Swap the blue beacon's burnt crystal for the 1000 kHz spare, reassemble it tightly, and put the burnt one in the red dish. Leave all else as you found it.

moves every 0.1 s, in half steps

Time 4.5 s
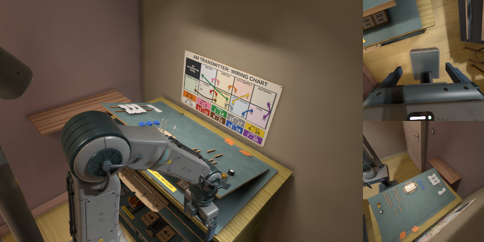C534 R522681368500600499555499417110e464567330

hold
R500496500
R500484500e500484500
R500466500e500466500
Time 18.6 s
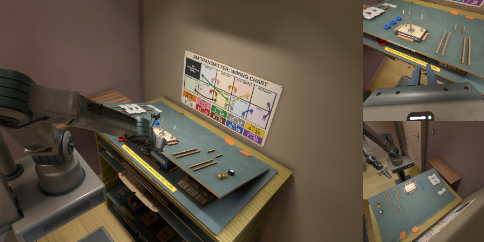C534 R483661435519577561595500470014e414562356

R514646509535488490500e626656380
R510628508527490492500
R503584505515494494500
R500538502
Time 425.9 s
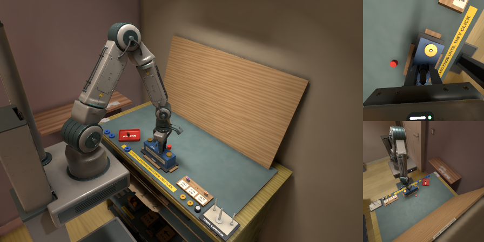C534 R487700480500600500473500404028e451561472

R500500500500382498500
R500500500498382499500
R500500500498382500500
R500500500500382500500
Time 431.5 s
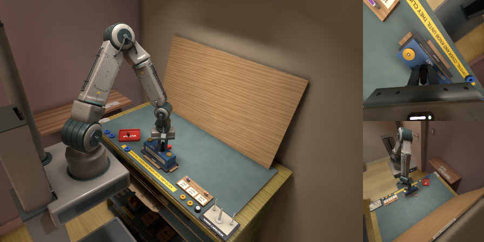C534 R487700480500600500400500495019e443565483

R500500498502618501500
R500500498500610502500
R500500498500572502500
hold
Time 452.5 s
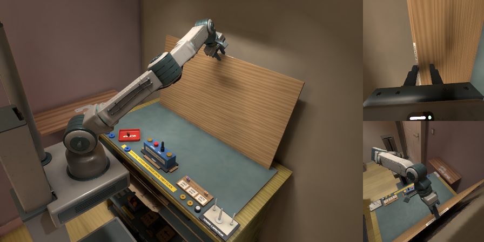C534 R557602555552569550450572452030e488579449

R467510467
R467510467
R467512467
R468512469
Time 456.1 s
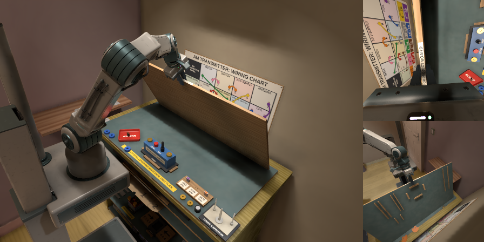C534 R508621507538585537439553441011e462558403

R470534468508500492500
R483522481505500495500
R494510493
hold
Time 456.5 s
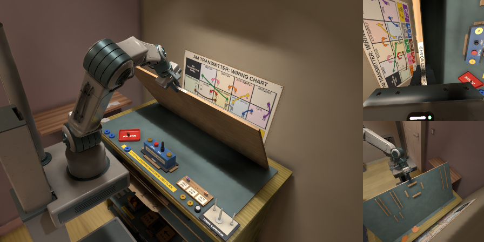C534 R503626502543581541442559444011e455557396

hold
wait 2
R507500504 B499500500
R510500506 B497500500
R510502508 B496500500
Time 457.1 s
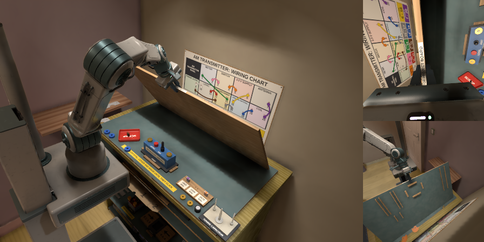C534 R503625502542581541442559444011e456557396

R512502507 B495500500
R515500511 B495500500
R515500513 B494500500
R517500512 B492500500
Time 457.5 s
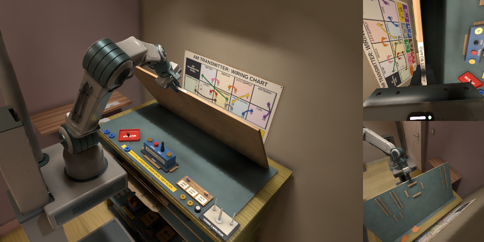C534 R503625502542581541442559444011e455557397

R518502514 B491500500
R520500516 B490500500
R521500518 B490500500
R523500517 B489500500
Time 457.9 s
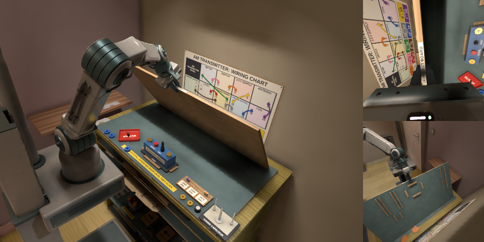C534 R503626502542581541442559444011e454557397

R523500517 B488500500
R525500521 B487500500
R525500521 B487500500
R526500523 B486500500
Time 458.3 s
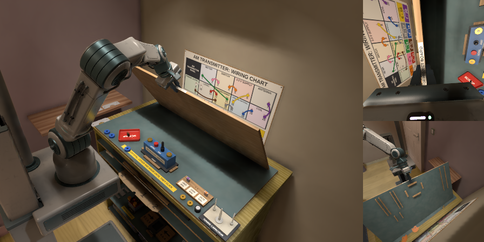C534 R503626502542581541442559444011e453557397

R526500523 B485500500
R528500524 B484500500
R528498524 B484500500
R529498526 B484500500
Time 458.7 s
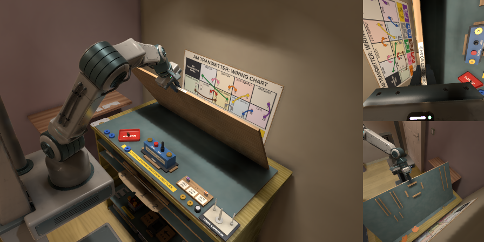C534 R503626502542581541442559444011e453559397

R529498526 B483500500
R529500526 B483500500
R531498526 B482500501
R531498526 B482500501
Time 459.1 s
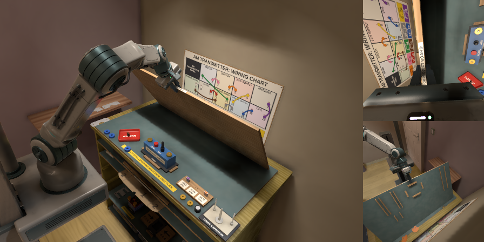C534 R503626502542581541442559443011e452561397

R531498528 B482500500
R529498528 B482500500
R529498528500500500500 B482500500
R529498528 B482500500
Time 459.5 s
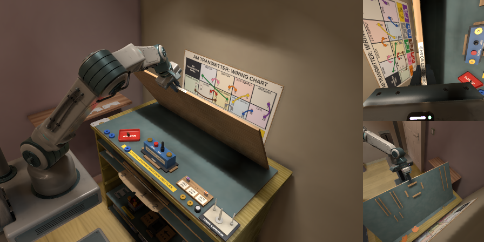C534 R503626502542581541442559443011e451564396

R529498528 B482500500
R531496528 B481500500
R529498528 B481500500
R529496528 B482500500
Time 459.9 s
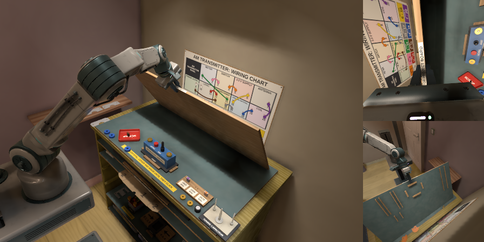C534 R503626502542581541442559443011e450567396

R529496526 B483500500
R527496527 B483500501
R526498525502500500500 B483500501
R526496525 B484500500
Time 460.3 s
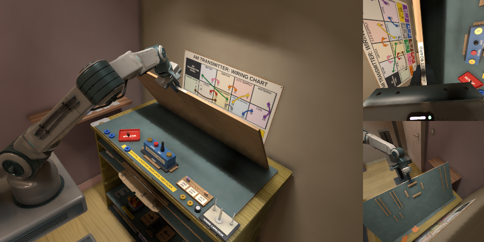C534 R503626502542581541442559443011e449570396

R524496525 B484500500
R524496525 B485500500
R522496524 B485500500
R522496522 B486500500
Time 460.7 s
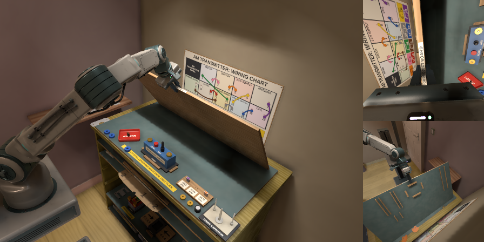C534 R503626502542581541442559443011e447574397

R520496522 B486500500
R519494520 B487500500
R519494520 B488500500
R516494517 B489500500
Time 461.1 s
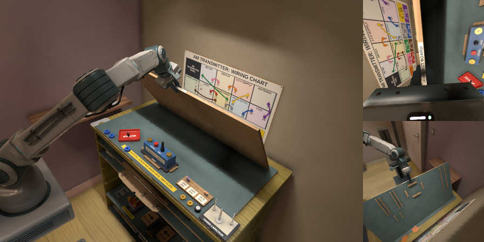C534 R503626502542581541442559443011e445577397

R514494517 B490500500
R514494515 B491500501
R511494514 B492500500
R511494512 B493500500
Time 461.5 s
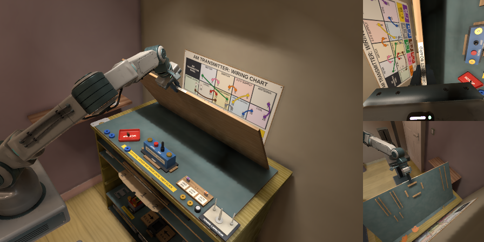C534 R503626502542581541442559443011e444579398

R509494512 B494500500
R509494510 B495500500
R506494509 B495500500
R506494507
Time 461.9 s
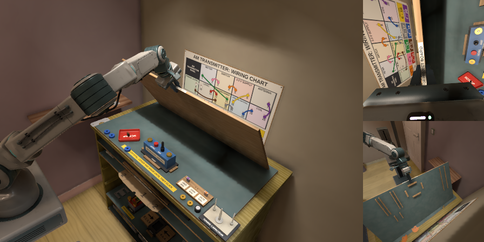C534 R503626502542581541442559443011e443580398

R503494505 B498500500
hold
hold
hold
